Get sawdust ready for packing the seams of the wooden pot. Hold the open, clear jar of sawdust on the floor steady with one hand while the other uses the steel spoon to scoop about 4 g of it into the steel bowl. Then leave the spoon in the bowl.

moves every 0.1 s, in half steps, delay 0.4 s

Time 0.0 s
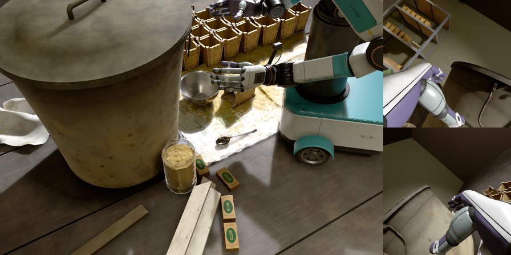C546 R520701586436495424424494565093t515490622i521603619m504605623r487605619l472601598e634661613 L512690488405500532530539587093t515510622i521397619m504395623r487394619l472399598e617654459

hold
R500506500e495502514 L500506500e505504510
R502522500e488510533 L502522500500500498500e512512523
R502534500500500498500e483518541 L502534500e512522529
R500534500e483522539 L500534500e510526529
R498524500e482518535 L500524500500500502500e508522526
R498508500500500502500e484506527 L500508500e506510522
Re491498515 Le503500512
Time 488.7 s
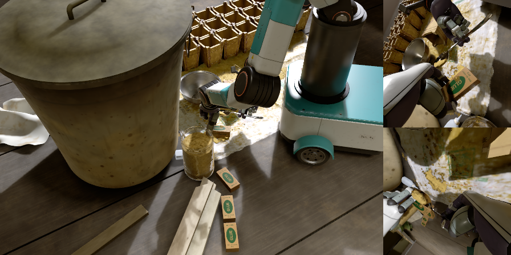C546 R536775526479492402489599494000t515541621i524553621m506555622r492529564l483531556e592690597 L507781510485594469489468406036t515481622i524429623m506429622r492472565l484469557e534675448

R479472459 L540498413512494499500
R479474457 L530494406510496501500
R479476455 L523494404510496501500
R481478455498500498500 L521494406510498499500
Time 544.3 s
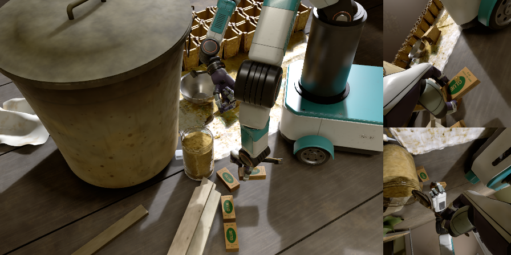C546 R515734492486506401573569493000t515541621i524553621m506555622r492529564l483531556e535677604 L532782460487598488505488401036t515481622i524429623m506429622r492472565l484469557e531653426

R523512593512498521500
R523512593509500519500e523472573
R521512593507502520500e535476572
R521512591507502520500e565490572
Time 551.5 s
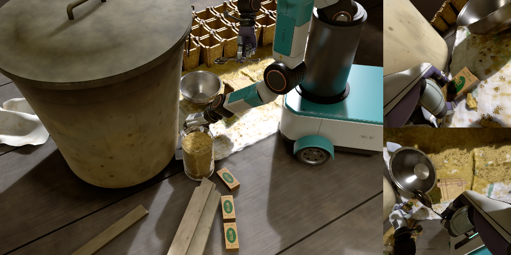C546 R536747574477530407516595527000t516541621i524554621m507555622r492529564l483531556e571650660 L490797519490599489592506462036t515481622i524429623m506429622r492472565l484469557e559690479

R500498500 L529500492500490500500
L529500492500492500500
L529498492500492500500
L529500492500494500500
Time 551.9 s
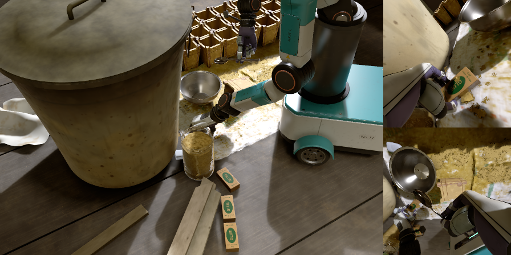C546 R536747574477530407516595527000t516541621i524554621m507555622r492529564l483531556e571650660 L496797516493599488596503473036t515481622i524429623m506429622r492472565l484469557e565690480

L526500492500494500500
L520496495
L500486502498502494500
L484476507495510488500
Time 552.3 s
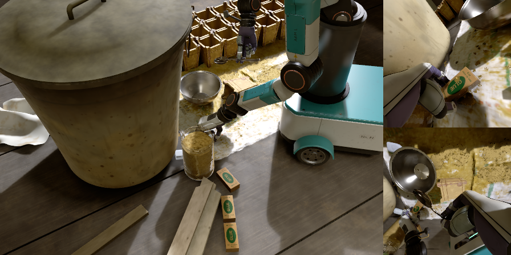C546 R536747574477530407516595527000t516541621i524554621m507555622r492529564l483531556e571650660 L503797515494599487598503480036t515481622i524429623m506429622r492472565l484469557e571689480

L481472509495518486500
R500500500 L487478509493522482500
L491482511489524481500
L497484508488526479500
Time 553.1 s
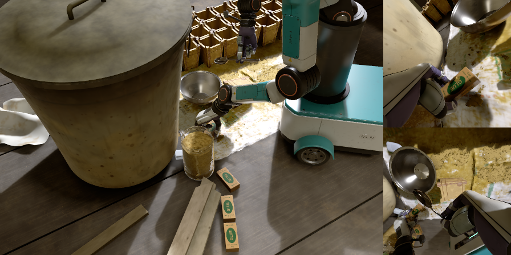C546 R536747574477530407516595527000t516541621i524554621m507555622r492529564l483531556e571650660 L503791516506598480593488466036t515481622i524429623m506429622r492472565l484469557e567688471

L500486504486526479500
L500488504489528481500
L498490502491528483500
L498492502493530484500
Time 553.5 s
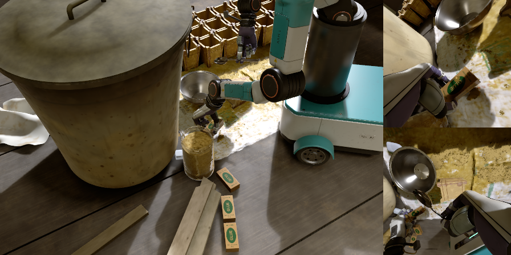C546 R536747574477530407516595527000t516541621i524554621m507555622r492529564l483531556e571650660 L503787517517593467579467448036t515481622i524429623m506429622r492472565l484469557e555687465

L500496498495532488500
R500498498t501511495i499495498 L500502494497534492500
R501504480504500498500 L499508492502534498500
R501510456510498495500 L499510488506534500500
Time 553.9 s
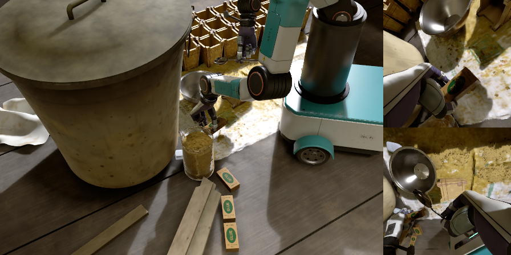C546 R536747574477530407516595527000t516541621i524554621m507555622r492529564l483531556e571650660 L503785517521587455561453437036t515481622i524429623m506429622r492472565l484469557e545686465

R503514430514496493500e513560457 L499510486508534501500
R504518413517496491500e522578438 L499512486510534503500
R505522405521496488500e526588420 L501512486510534501500
R505524403521496488500e525590404 L499512486508534501500
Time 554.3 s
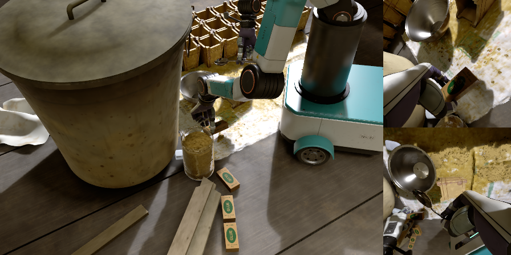C546 R536748571478532408517594529000t516541621i524554621m507555622r492529564l483531556e572652659 L503786516512586450540450423036t515481622i524429623m506429622r492472565l484469557e540684464

R505530403523496490500e526586388 L499512488508534503500
R504542410526494492500e523578376 L501512488508534501500
R499560426526492494500e521564372 L497510488508530501500
R496576442526492496500e515550375 L499510490506526502500
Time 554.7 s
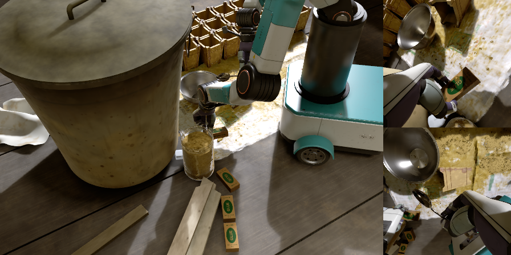C546 R537753552484546413523588542000t516541621i525554621m507555622r492529564l483531556e576668647 L502789513498589455519456412036t515481622i524429623m506429622r492472565l484469557e537682460

R495588456526490500500e494534390 L499506490504520502500
R492592467524490502500 L500504494504512500500
R490584475522490502500 L500502498502506500500
R492574478520492503500
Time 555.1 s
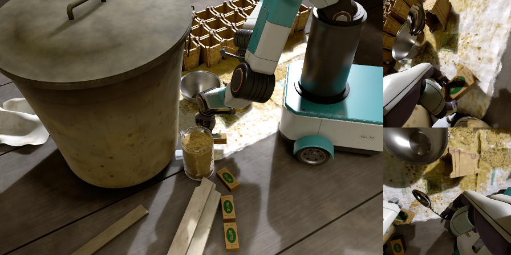C546 R537765535491562422525577558000t516541621i525554621m507555622r492529564l483531556e580685620 L502792510486591462498461408036t515481622i524429623m506429622r492472565l484469557e532679458

R495554484516494503500
R497534490510496501500
R498516496
hold
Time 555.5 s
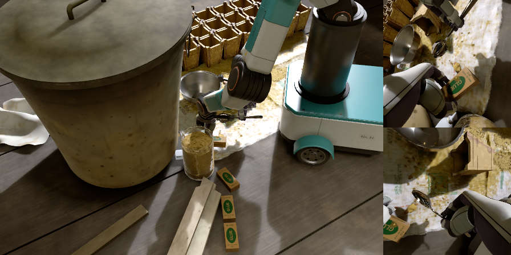C546 R536785528496574433519566573000t516541621i525554621m507555622r492529564l483531556e576690598 L501793509483592465490463408036t515481622i524429623m506429622r492472565l484469557e530678457

R500500502
hold
hold
hold
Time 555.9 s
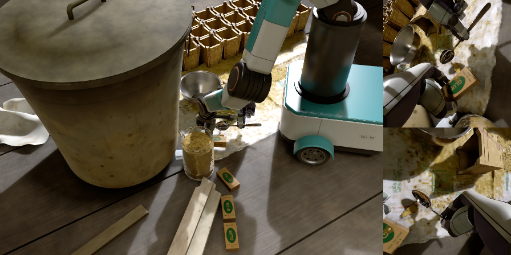C546 R535792526497578438517562577000t516541621i525554621m507555622r492529564l483531556e572691588 L501793509483592465490463408036t515481622i524429623m506429622r492472565l484469557e530678457

hold
hold
L502500500
hold
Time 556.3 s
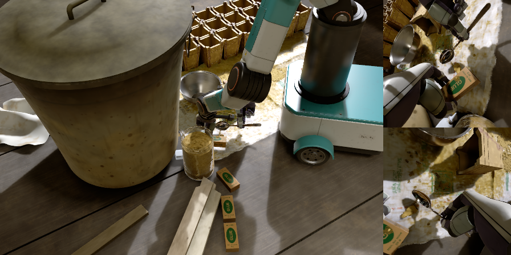C546 R535792526497578438517562577000t516541621i525554621m507555622r492529564l483531556e572691588 L501793509483592465490463408036t515481622i524429623m506429622r492472565l484469557e530678457

hold
R500498500
L500504502
L500512502
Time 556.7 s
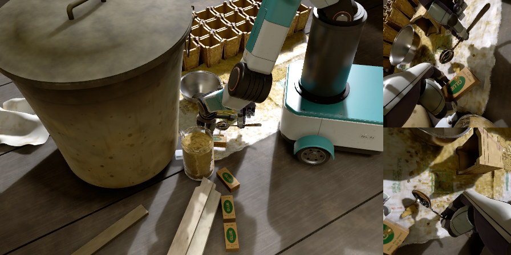C546 R535792526497578438517562577000t516541621i525554621m507555622r492529564l483531556e572691588 L502793509483592465490463408036t515481622i524429623m506429622r492472565l484469557e530678457

R502506500500496500500 L500516500
R504516500500492500500 L500516498
R502518500500490500500 L500510500
R500516500500492500500e483498491
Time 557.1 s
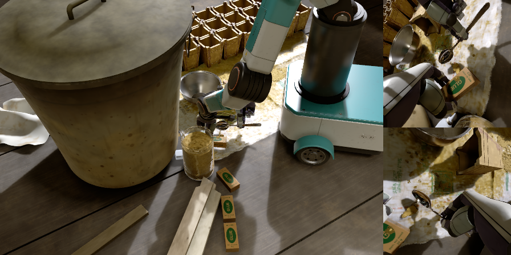C546 R535792526497578438517562577000t516541621i525554621m507555622r492529564l483531556e572691588 L502794509483592465490463408036t515481622i524429623m506429622r492472565l484469557e530679457

R498512494500494502500 L500500504502500500500
R497506484496496502500 L503500510508502499500
R494502476494498502500 L505500516512504499500
R490500475494498502500t503511496m499494497 L505500518512504499500
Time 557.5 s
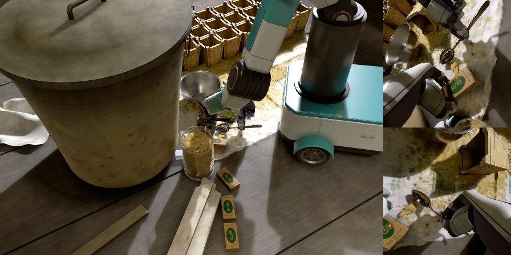C546 R536795526501578438513562578000t516541621i525554621m507555622r492529564l483531556e571691586 L502796509483592465490463408036t515481622i524429623m506429622r492472565l484469557e530680460

R490500475494498502500 L505500518512502497500
R494500476494498502500e485498487 L503500514510502497500
R497502488490500501500e488500505 L500500506506502500500
R498500498478502498500
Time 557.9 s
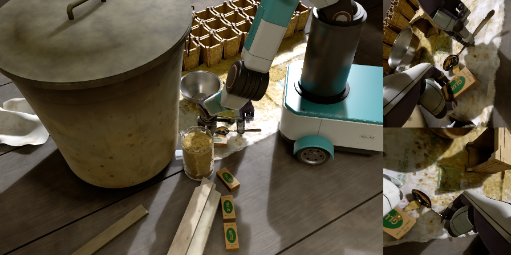C546 R535797522501576436510564576000t516541621i525554621m507555623r492529564l483531556e568690583 L503797512483594471488469406036t515481622i524429623m506429622r492472565l484469557e529679460

R500498506470504496500
R498498506468506496500
R500498506468508494500e494498532
R500498506468508494500
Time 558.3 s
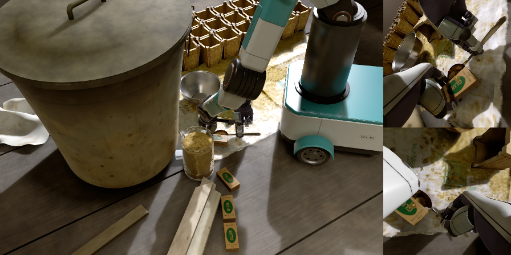C546 R533797518501573432509568573000t516541621i525554621m507555622r492529564l483531556e566690581 L503797515483596477486475404036t515481622i524429623m506429622r492472565l484469557e527679461

R500496506468506500500 L500496502
R506492506471506510500 L502490502
R510484503473508514500 L504480500
R510476501473506516500 L506470498
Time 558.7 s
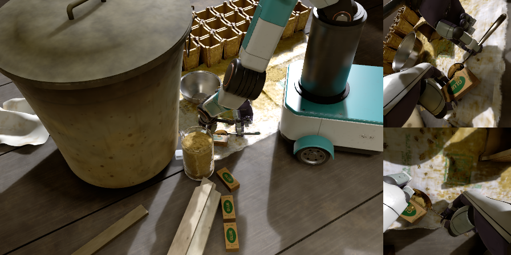C546 R533796519500555416514583554000t516541621i525554621m507555623r492529564l483531556e567690588 L503797515483596477486475404036t515481622i524429623m506429622r492472565l484469557e527679461

R510470501473506516500 L506462498
R512468501473504516500 L508456499
R512470497475504516500 L508456497
R508474497477504516500t501511495m499496498 L506462498
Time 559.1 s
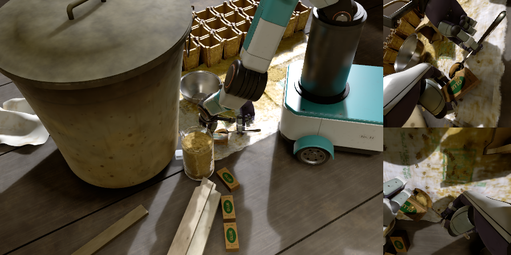C546 R534793519493535406512593534000t516541621i525554621m506554622r492529564l483531556e570690594 L504795515483596477486475404036t515481622i524429623m506429622r492472565l484469557e528678459

R506482500483502511500 L506474500
L502488500
hold
R500498498
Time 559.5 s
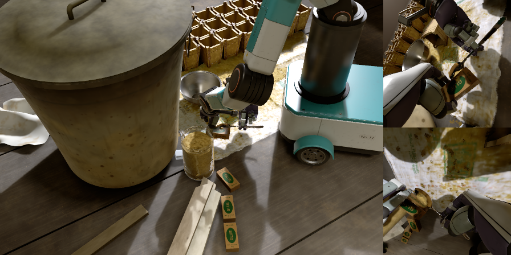C546 R536786519486512402500599512000t516541621i525554621m506554622r492529564l483531556e579690598 L505785514483596477486475404036t515481622i524429623m506429622r492472565l484469557e530675451

hold
hold
hold
hold
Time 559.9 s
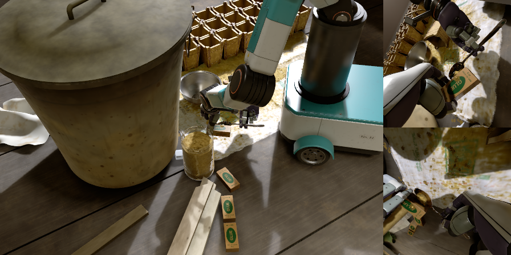C546 R537784519485506401497600507000t516541621i525554621m506554622r492529564l483531556e583690596 L506783514483596477486475404036t515481622i524429623m506429622r492472565l484469557e531674449

R502498500
hold
hold
hold
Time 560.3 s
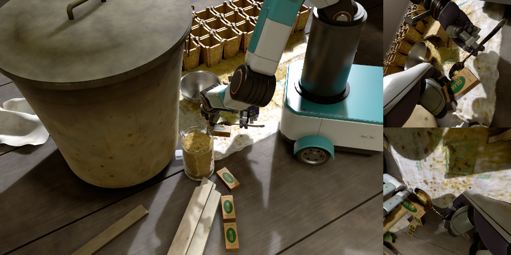C546 R537784519485506401497600507000t516541621i525554621m506554622r492529564l483531556e583690596 L506783514483596477486475404036t515481622i524429623m506429622r492472565l484469557e531674449

hold
hold
hold
hold
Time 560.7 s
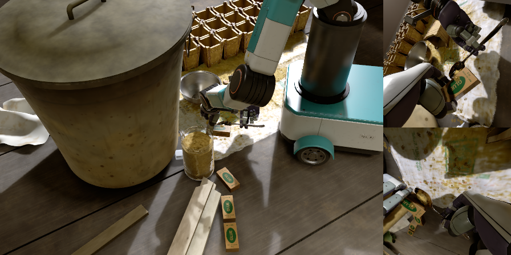C546 R537784519485507401497600507000t516541621i525554621m506554622r492529564l483531556e583690597 L506783514483596477486475404036t515481622i524429623m506429622r492472565l484469557e531674449

R503482512502502504500e508496533 L501502486492496501500
R504464526502506506500 L504506472486492503500
R502450528503508508500 L525508460492488503500
R497442516503508508500 L553508452500486500500
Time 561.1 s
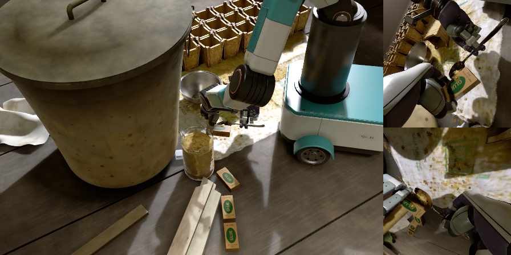C546 R537784519485507401497600507000t516541621i525554621m506554622r492529564l483531556e583690597 L506783515483596477486475404036t515481622i524429623m506429622r492472565l484469557e531674449

R487442493502506506500 L572504445506486500500
R478448469 L576500438512488501500
R473454456 L561498424514492501500
R470462452 L542496411512494499500
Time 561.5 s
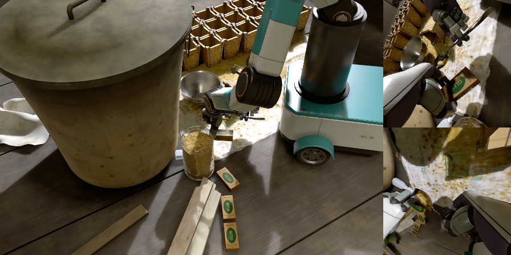C546 R537776523480508402493599510000t516541621i525554621m506554622r492529564l483531556e586688607 L510784507484594471493469405036t515481622i524429623m506429622r492472565l484469557e535675447

R468464450t501511495i498494498m500497498 L529494404510496499500
R470464450 L527492400510496501500
R470466450 L523492398510496501500
R472466448 L523492402510494499500
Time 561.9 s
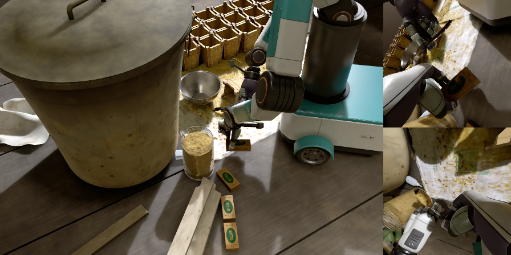C546 R532765517478508403491599511000t516541621i525554621m506554622r492529564l483531556e590687610 L524784493486597478500478403036t515481622i524429623m506429622r492472565l484469557e546669436

R476468446500500498500 L518494418510486499500
R478472441498502496500 L514498441508478501500
R480476439498502494500e482506451 L508502469506472504500
R484480439497500490500 L501504488506468504500
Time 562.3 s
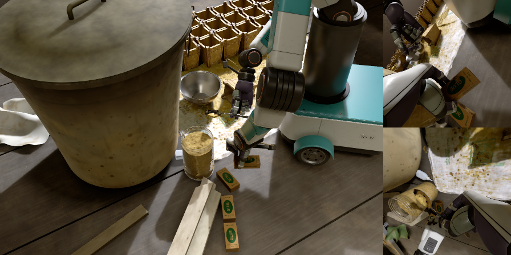C546 R526758507478508403491599510000t516542621i524554621m506555622r492529564l483531556e590689600 L529783474486598484503484401036t515481622i524429623m506429622r492472565l484469557e544658426

R485484437499500488500 L500506496504464502500
R487486435497500486500 L500506498504464502500
R488486441495500482500e461498461 L500506498504464504500
R484486451492502476500e448498480 L500506500504464504500
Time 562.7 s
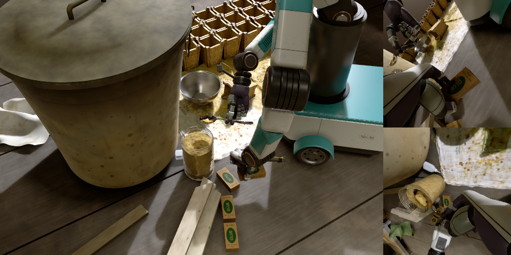C546 R521752493478508403495599509000t516542621i524554621m506555622r492529564l483531556e588690589 L532782460488599489522492403036t515481622i524429623m506429622r492472565l484469557e546654422

R484486473490504473500e444500500 L502504498504464504500
R485488493488506469500e443500520 L500504498504466504500
R486492503486508467500e450498524 L500506498504466504500
R484490503486508467500e463496513 L500506498504464504500
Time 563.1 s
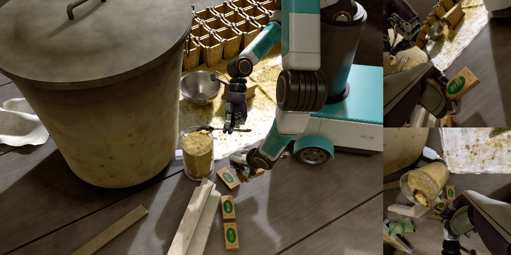C546 R518749479479507403508600506000t516542621i524554621m506555622r492529564l483531556e582690579 L532784460489599489548495412036t515481622i524429623m506429622r492472565l484469557e555657423

R484490503486506467500e463496511 L502506500504464504500
R484490503484506467500e466496506 L502506502502464502500
R484490503486506467500e472496502 L502508506500464498500
R486488501486506467500e468494504 L503508512498464494500
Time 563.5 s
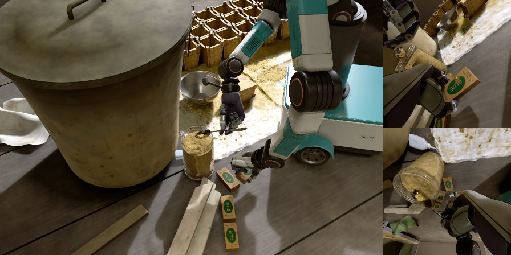C546 R514746477474503403531595495000t516542621i524554621m506555622r492529564l483531556e570690581 L532785459490599490570500428036t515481622i524429623m506429622r492472565l484469557e564660426

R486488501486506467500e463492509 L505508514497466492500
R486490503486508467500e463490509 L507508512497466492500
R484490503486508467500e464490507 L505508514497464492500
R484490503486506467500t501510496i498493498e466490502 L505508514495466492500
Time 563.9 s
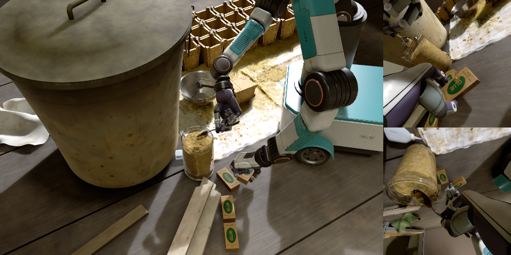C546 R511744478470500405554582483000t516542621i524554621m506555622r492529564l483531556e563689582 L532787460494599488587500450036t515481622i524429623m506429622r492472565l484469557e575663430

R486488501486506467500e468490500 L505510512495468492500
R486488501486508467500e472490498 L505514512498472494500
R484488503484508467500e474490496 L505522508498480496500
R486488503484506467500e473490494 L504530504498488498500
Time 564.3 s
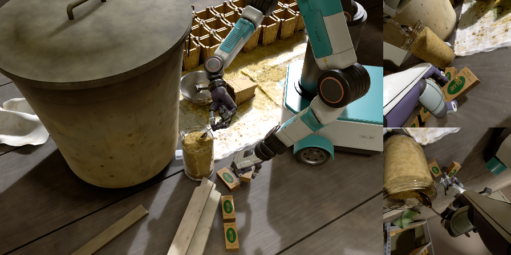C546 R507742478464498407569566472000t516542621i524554621m506555622r492529564l483531556e555687583 L534789463502599487596494472036t515481622i524429623m506429622r492472565l484469557e586667439

R486488501486506471500e477492492 L500530500500494500500
R488490501488506473500e483492491 L500524498500496500500
R490492503493504480500e488494495 L500514500
R494496502495504488500e494496496
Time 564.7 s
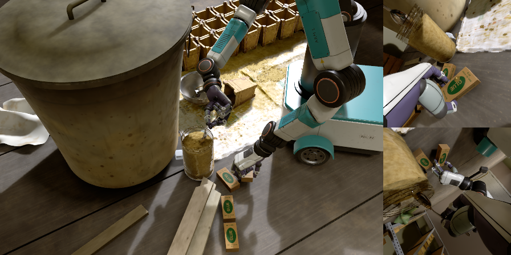C546 R504740479459497409582543462000t515541621i524553621m506555622r492529564l483531556e549685583 L535792465510598486599489493036t515481622i524429623m506429622r492472565l484469557e585671443

R498498500498502494500
R500498500 L500498500
R504494502500496506500
R508492501503492512500
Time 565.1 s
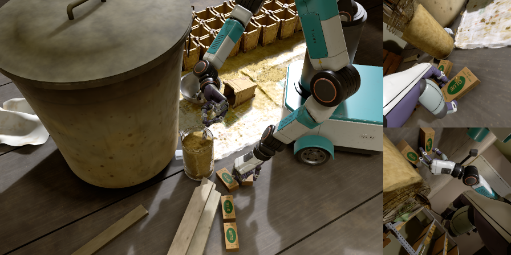C546 R501738479454498411587521455000t515541621i524553621m506555622r492529564l483531556e545684582 L535798465510598486599489496036t515481622i524429623m506429622r492472565l484469557e585675448

R512488501505490518500e486496527
R516482503508486524500e484494535
R518482505508484526500e484494535
R518480505508484526500e484492531
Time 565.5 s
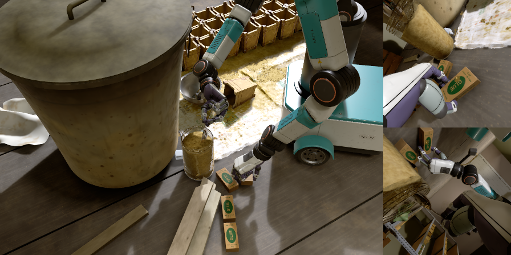C546 R501737480455498411587522456000t515541621i524553621m506556622r492529564l483531556e544683582 L535798465510598486599489496036t515481622i524429623m506429622r492472565l484469557e584675449

R519482509510484527500e482490535
R521484517510484527500e481486541
R527492536512486527500
R530502556514488525500
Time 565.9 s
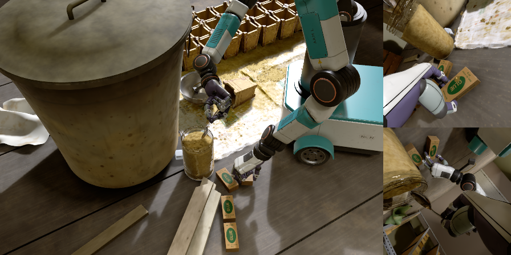C546 R505734480466496406586539467000t515541621i524553621m506555622r492529564l483531556e541682588 L535798465510598486599489496036t515481622i524429623m506429622r492472565l484469557e585675448

R533506564516488525500
R531506564516488525500
R528504558514488523500
R526504550511490519500
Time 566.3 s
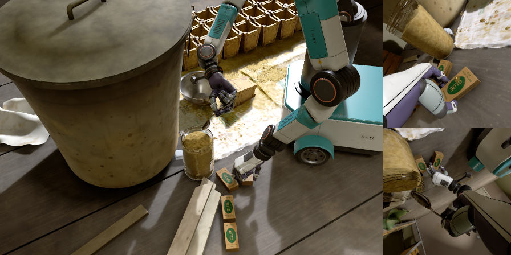C546 R511732486477498403578559480000t515541621i524553621m506555622r492529564l483531556e538679598 L535798465510598486599489496036t515481622i524429623m506429622r492472565l484469557e585675448

R519502535509494513500
R512502521505496510500e489484521
R507500510e493490511
Re498496504
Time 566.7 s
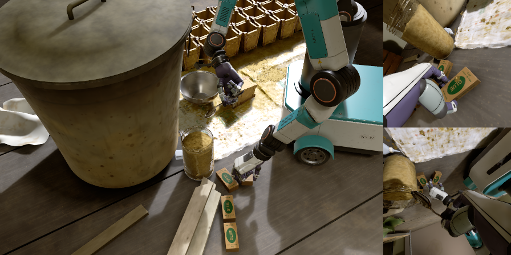C546 R518733499485506401567574494000t515541621i524553621m506555622r492529564l483531556e536675613 L535798465510598486599489496036t515481622i524429623m506429622r492472565l484469557e584675448

hold
hold
hold
Lt500492499i499507499
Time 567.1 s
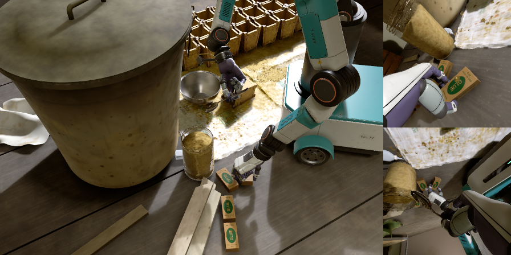C546 R520734503487508401563578498000t515541621i524553621m506555622r492529564l483531556e534671619 L535798465510598486599489496036t515481622i524429623m506429622r492472565l484469557e584675448

Lt500497500i500502500m500501500r500500499l500500501
Lt501500500i500499500m500499500r500501500l501500500
Lt501500500r499500500l501500500
Lt500501500i500499500m500499500r500500499l501500500
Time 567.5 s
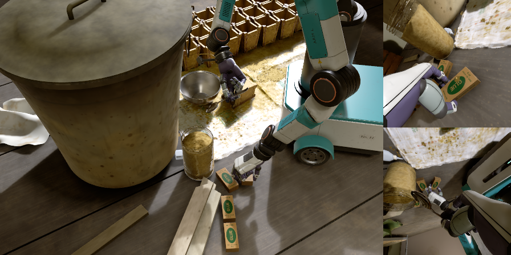C546 R520734503487508401563578498000t515541621i524553621m506555622r492529564l483531556e534671619 L535798465510598486599489496036t515481622i524429623m506429622r492472565l484469557e584675448

Li500499500m500499500l500500501
Lt500503500i500497500m500497500l500500501
Lt500505500i500493500m500493500r500500503l499500505
R500498500 Lt500504500i500493500r499499506
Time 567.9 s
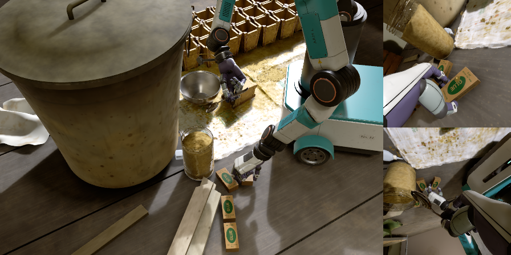C546 R520734503487508401563578498000t515541621i524553621m506555622r492529564l483531556e534671619 L535798465510598486599489496040t515482622i524428623m507428623r492472565l484469556e584675448

Lt500501500l499499509
Lt500498500r499497506l500499506
Lr500498505l500500503
L498496500r500498504l500499502
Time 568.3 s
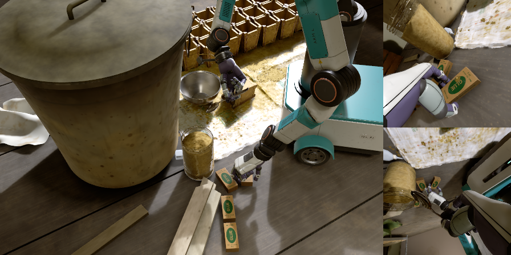C546 R520734503487508401563578498000t515541621i524553621m506555622r492529564l483531556e534671618 L536798465510598486599489497049t515486622i524423623m507423623r492472567l483469559e585675448

L498482500r500499503l500499502
L500464498l500499505
L500448494r500500502
L499440488l500500502
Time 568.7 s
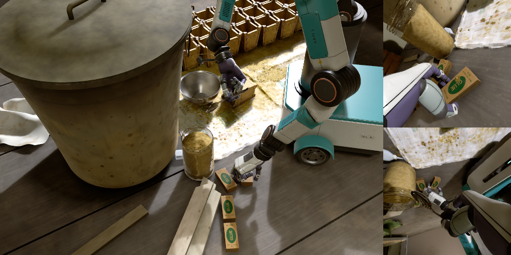C546 R520734503487508401563578498000t515541621i524553621m506555622r492529564l483531556e534671618 L536797465510598486599489496050t515485622i524420623m507420623r492469575l482469565e585675448

L497438480l500500501
R500500500502500500500 L494440474
L494454478
L495470486
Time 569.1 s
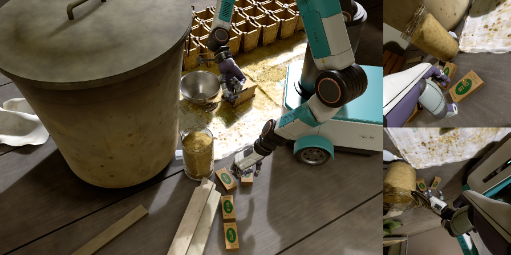C546 R520734503487508401563578498000t515541621i524553621m506555622r492529564l483531556e534671619 L535789464510598485599489496050t515485622i524420623m507420623r492469578l482468570e586670442

L497486492
hold
hold
L500498500
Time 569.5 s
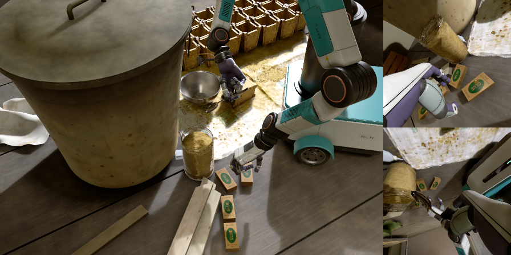C546 R520734503487509401563578498000t515541621i524553621m506555622r492529564l483531556e534671618 L534777459511598486599489496050t515485622i524420623m507420623r492469579l482468570e585660431

hold
R500498500
Lt499506501i500492498m500496500r500500501
L500500500t499522501i499474493m499483498r498491515l499499505
